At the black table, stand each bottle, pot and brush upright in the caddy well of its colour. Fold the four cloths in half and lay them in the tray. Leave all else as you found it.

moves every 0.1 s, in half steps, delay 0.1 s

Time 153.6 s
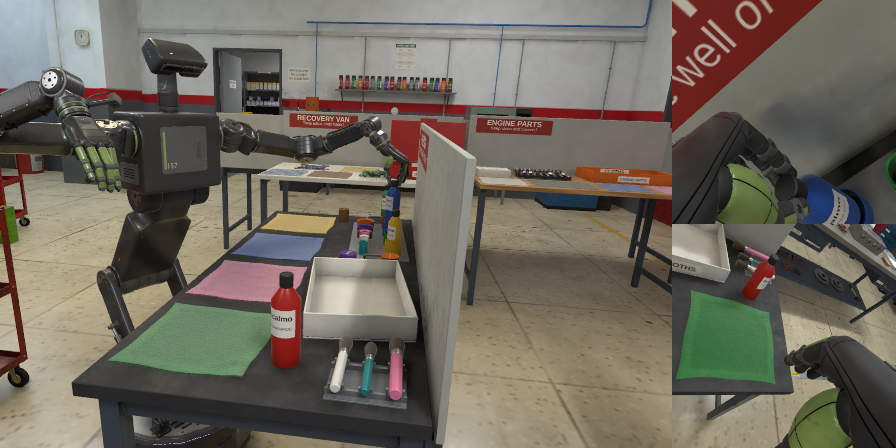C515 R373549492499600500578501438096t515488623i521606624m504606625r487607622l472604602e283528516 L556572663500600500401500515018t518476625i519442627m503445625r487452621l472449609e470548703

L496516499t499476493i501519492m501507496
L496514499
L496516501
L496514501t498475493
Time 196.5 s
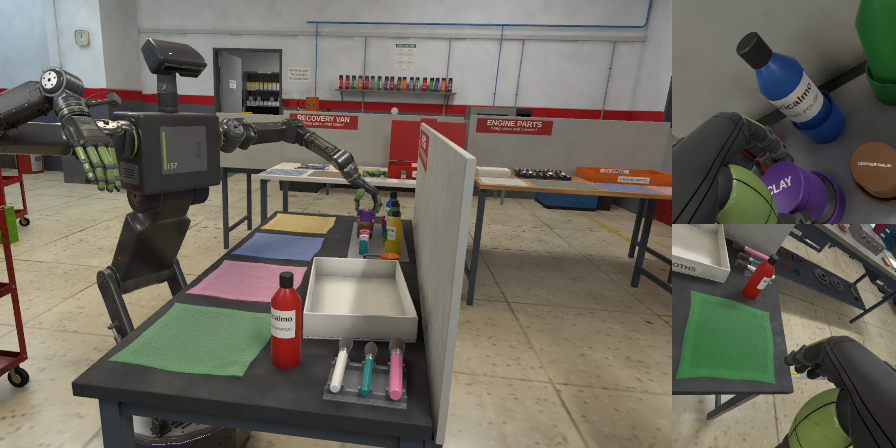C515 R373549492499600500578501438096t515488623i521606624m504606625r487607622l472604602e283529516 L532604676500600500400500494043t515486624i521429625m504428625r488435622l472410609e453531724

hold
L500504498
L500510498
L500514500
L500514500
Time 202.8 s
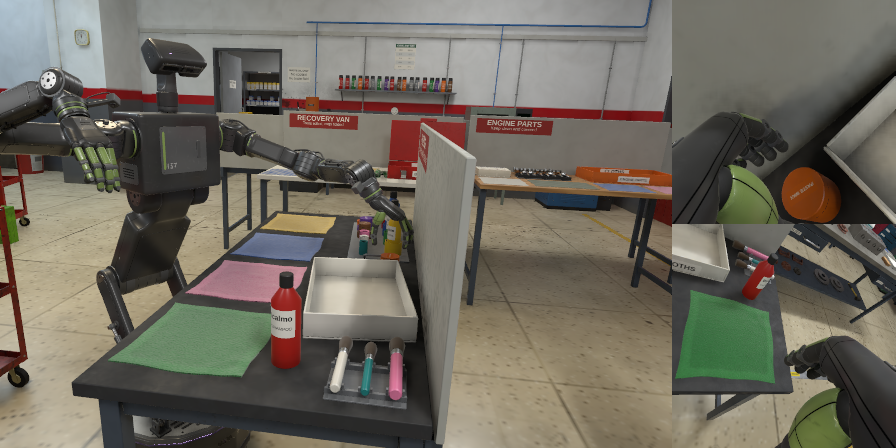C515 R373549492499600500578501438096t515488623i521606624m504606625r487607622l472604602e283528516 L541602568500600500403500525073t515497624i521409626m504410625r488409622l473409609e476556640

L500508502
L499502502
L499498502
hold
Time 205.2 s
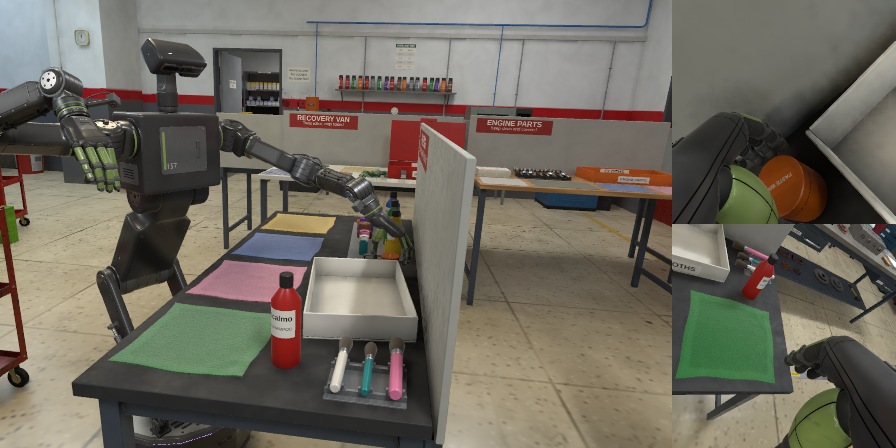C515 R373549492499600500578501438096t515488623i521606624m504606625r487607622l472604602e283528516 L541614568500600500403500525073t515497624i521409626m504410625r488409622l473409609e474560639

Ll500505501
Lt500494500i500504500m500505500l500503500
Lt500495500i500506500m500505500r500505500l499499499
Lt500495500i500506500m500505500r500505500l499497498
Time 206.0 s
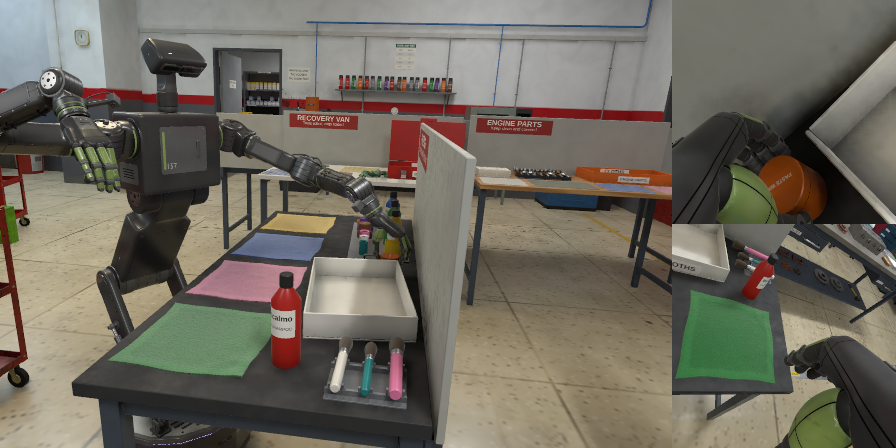C515 R373549492499600500578501438096t515488623i521606624m504606625r487607622l472604602e283528516 L541614568500600500403500525052t515487624i521420625m504420625r488420622l473414610e474560639

Li500501500m500499500r500505500
Lt500493500i500502500m500502500
Lt500485498i500505499m500504499
Lt501480497i500508499m500506499
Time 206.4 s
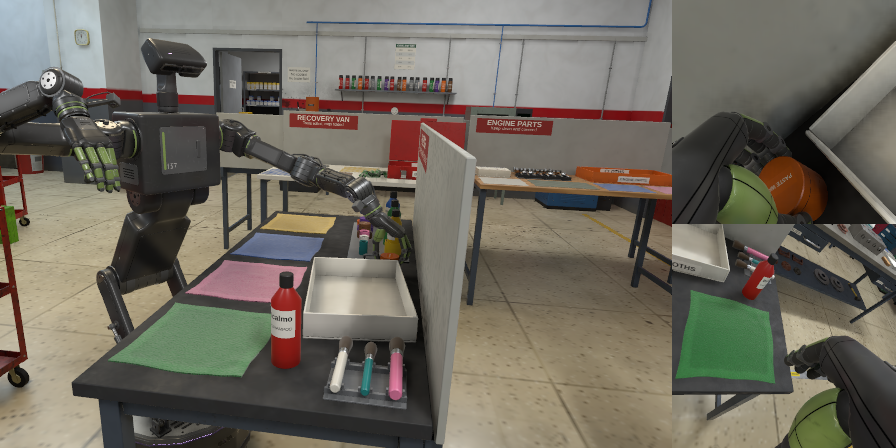C515 R373549492499600500578501438096t515488623i521606624m504606625r487607622l472604602e283528516 L541614568500600500403500525051t515487624i521421625m504420626r488426622l472410609e474560639

Lt501483498
Lt501483498i499510499m500508499r500501500
hold
hold
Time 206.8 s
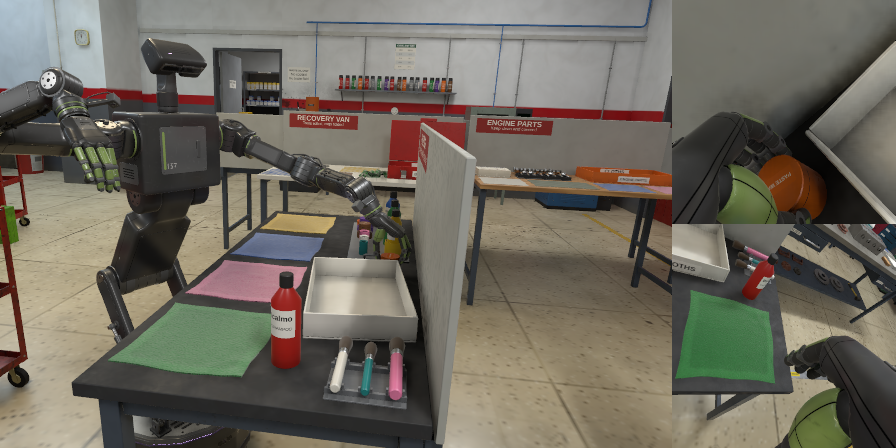C515 R373549492499600500578501438096t515488623i521606624m504606625r487607622l472604602e283528516 L541614568500600500403500525049t516484624i521421625m504420626r488426622l472410609e474560639

L499486504
L499472504
L499456502
L495446503
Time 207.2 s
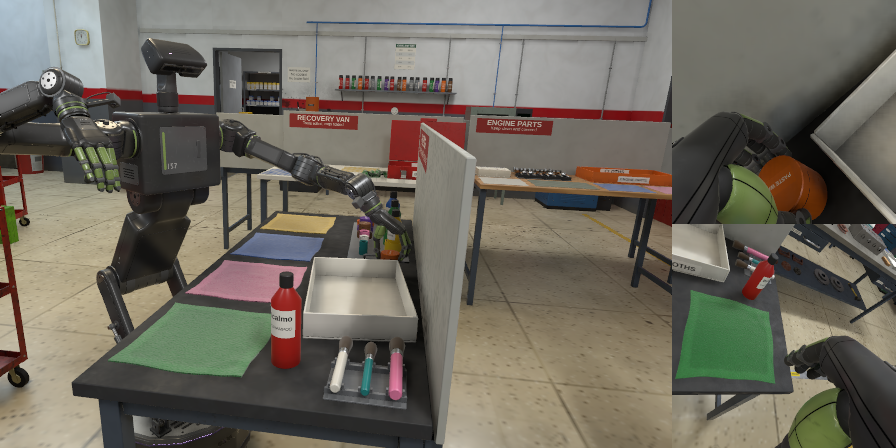C515 R373549492499600500578501438096t515488623i521606624m504606625r487607622l472604602e283529516 L541611568500600500403500525049t516485625i521422625m503421626r488426622l472410609e475559640

L493434504
L489430507
L473442517e514480529
L453460527
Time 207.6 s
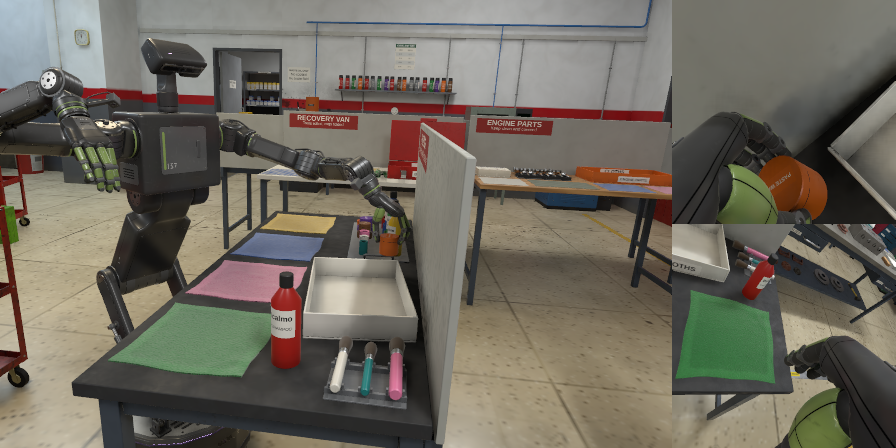C515 R373549492499600500578501438096t515488623i521606624m504606625r487607622l472604602e283528516 L539598569500600500403500524049t516485625i521422625m503421626r488426622l472410609e477555642

L437478537
L426494542
L425500546
L430500549
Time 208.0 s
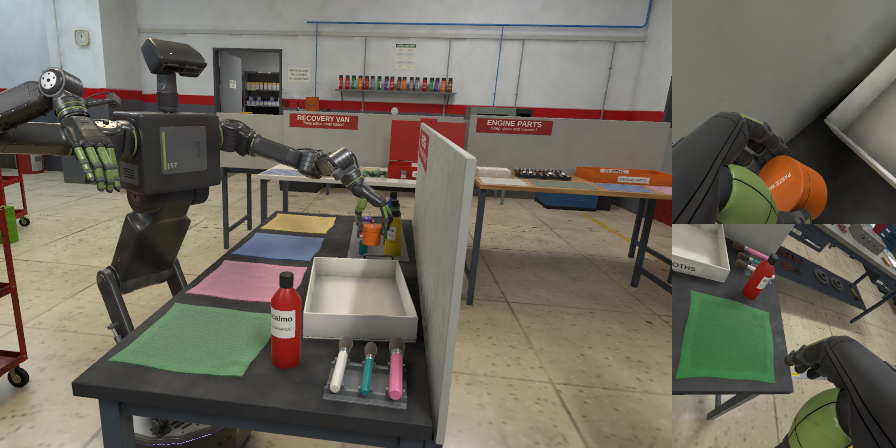C515 R373549492499600500578501438096t515488623i521606624m504606625r487607622l472604602e283528516 L526594576501600500403501524049t516485625i521422625m503421626r488426622l472410609e479556654

L442500554
L454500561500498502500e499500560
L466500569500496502500
L478500576500494502500
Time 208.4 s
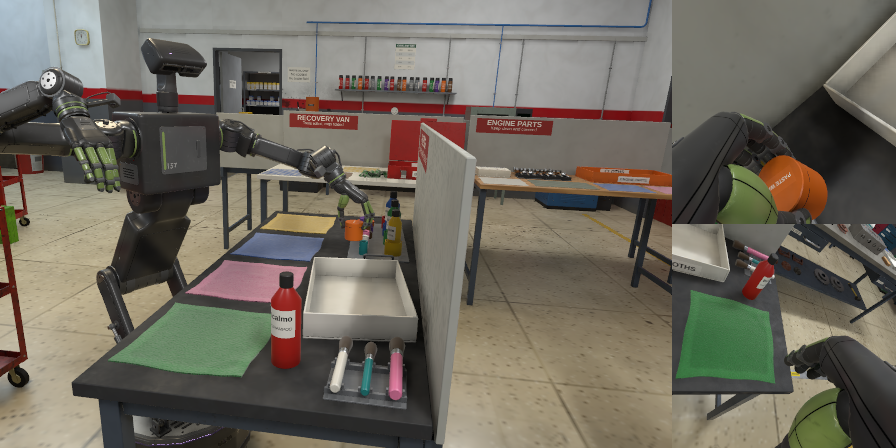C515 R373549492499600500578501438096t515488623i521606624m504606625r487607622l472604602e283528516 L514593588501600500403501523049t516485625i521422625m503421626r488426622l472410609e478558668

L492500583500492502500
L502500586500492502500
L506498587500492502500t500483497m501507498
L508498589500492502500
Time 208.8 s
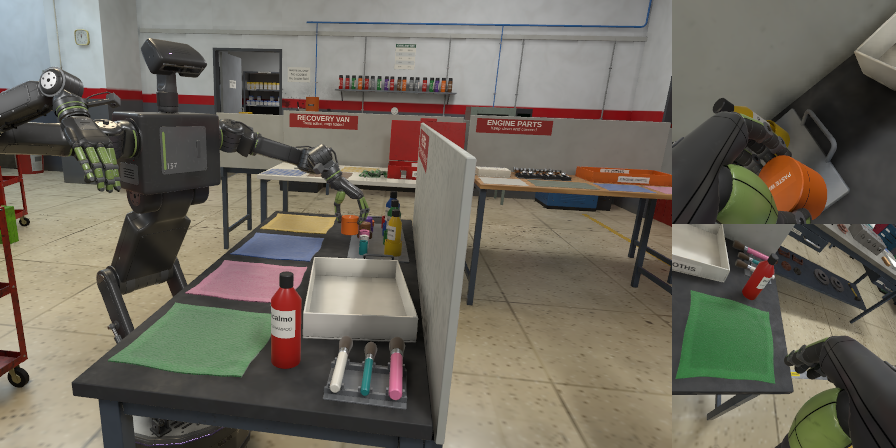C515 R373549492499600500578501438096t515488623i521606624m504606625r487607622l472604602e283528516 L513594608500600500401500517049t516485625i521422625m503421626r488426622l472410609e475556688

L508498589500492500500
L508498589502492500500
L508498589502492500500
L510498588500492502500
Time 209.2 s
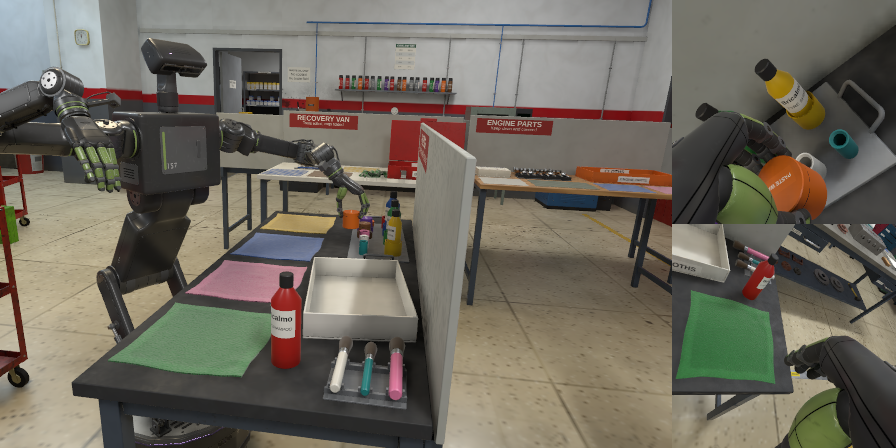C515 R373549492499600500578501438096t515488623i521606624m504606625r487607622l472604602e283529516 L515594624500600500401500512049t515485625i521422625m504420625r488426622l472410609e471552700

L514498587500492502500
L514496585500494500500
L516498585500494500500
L518498586500494500500
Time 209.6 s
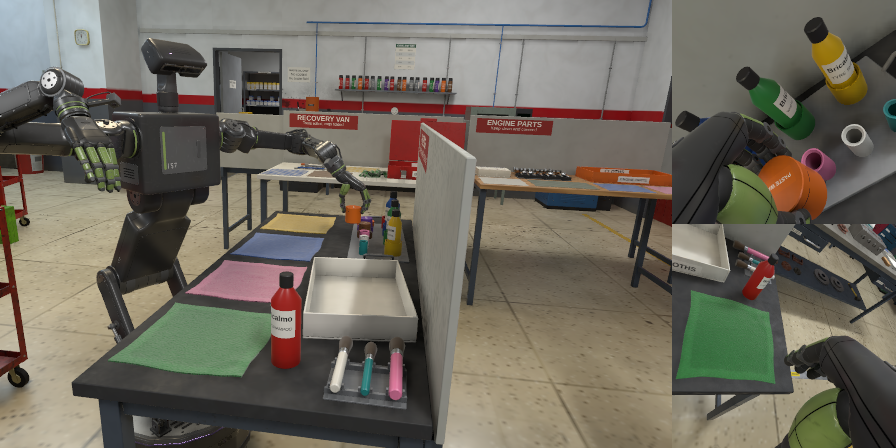C515 R373549492499600500578501438096t515488623i521606624m504606625r487607622l472604602e283529516 L518594646500600500400500506049t515485624i521422625m504420625r488426622l472410609e460540717

L520498586500494500500
L520498586500494500500
L519498584500494500500
L522496585500494500500
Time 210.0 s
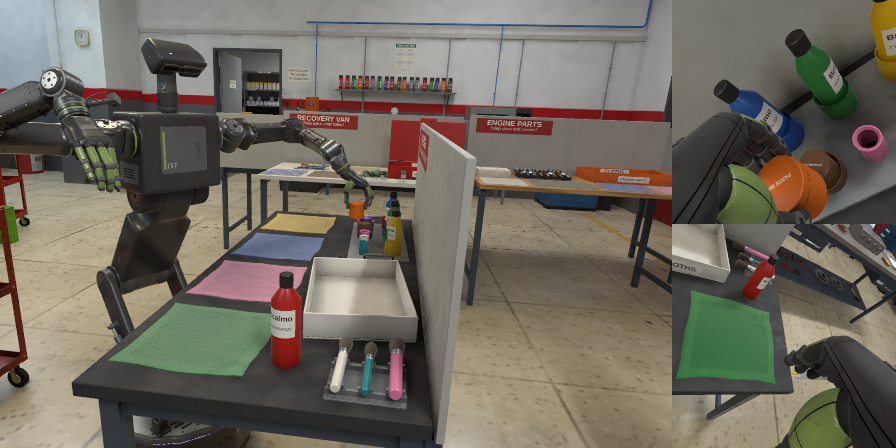C515 R373549492499600500578501438096t515488623i521606624m504606625r487607622l472604602e283529516 L522594662500600500400500502049t515485624i521422625m504420625r488426622l472410609e454531723

L522498585500494500500e465468524
L522498585500494498500
L521496581500494498500
L520498579502494500500
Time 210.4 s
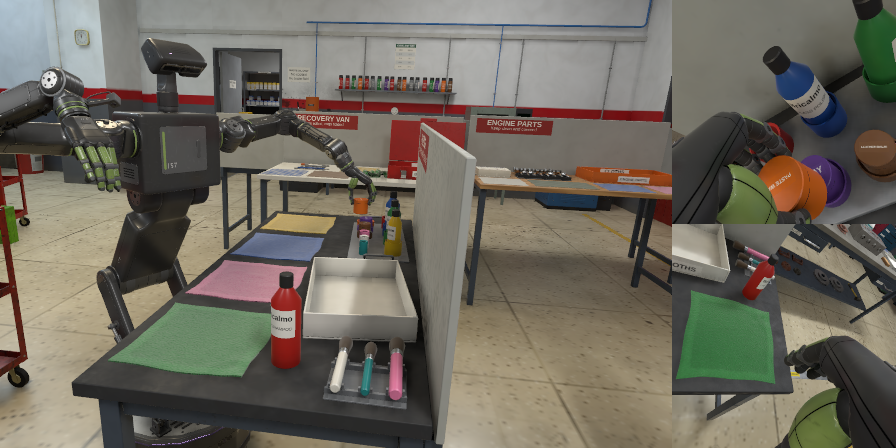C515 R373549492499600500578500438096t515488623i521606624m504606625r487607622l472604602e283528516 L526594680500600499400500498049t515485624i521422625m504420625r488426622l472410609e446524728

L520502571502494500500
L517506560500494500500
L516516539
L516528521
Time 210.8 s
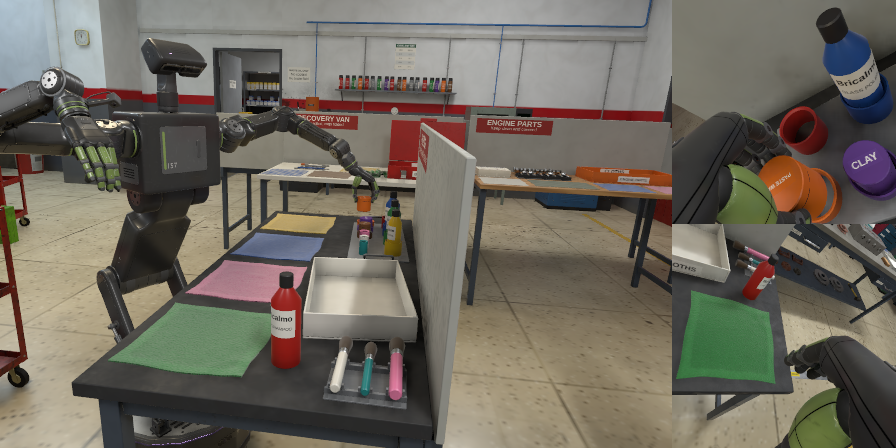C515 R373549493499600500578500438096t515488623i521606624m504606625r487607622l472604602e283528516 L530595695500600500400500494049t515485624i521422625m504420625r488426622l472410609e443520730

L514534507
L511528501
L504522501
L500512500
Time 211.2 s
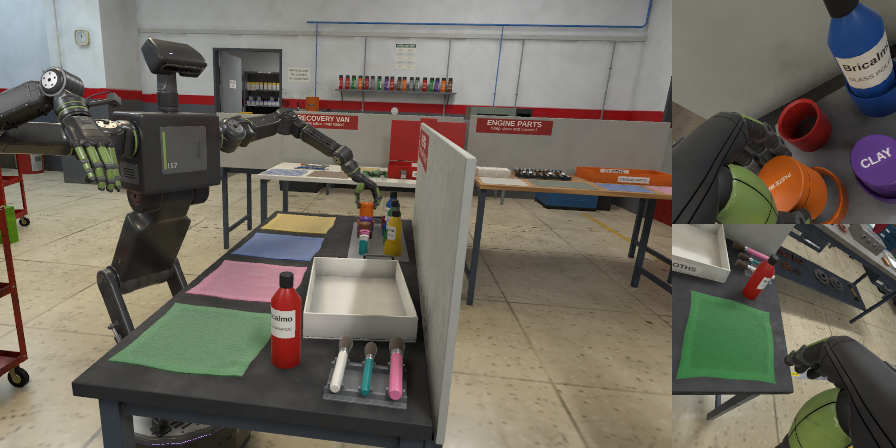C515 R373549492499600500578501438096t515488623i521606624m504606625r487607622l472604602e283528516 L533602697500600500400500494049t515485624i521422625m504420625r488426622l472410609e446523728

L498504499
hold
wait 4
L499498496
hold
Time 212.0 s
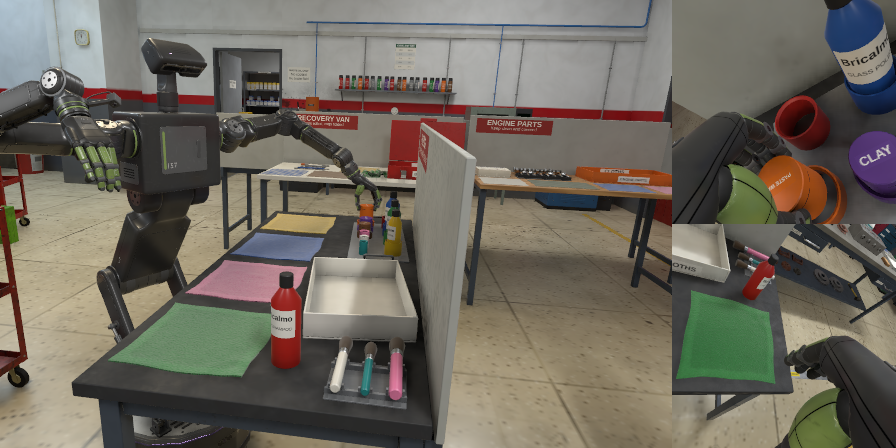C515 R373549492499600500578501438096t515488623i521606624m504606625r487607622l472604602e283528516 L533604697500600500400500494049t515485624i521422625m504420625r488426622l472410609e446523728

hold
L498496499
hold
L498498500
L500504500
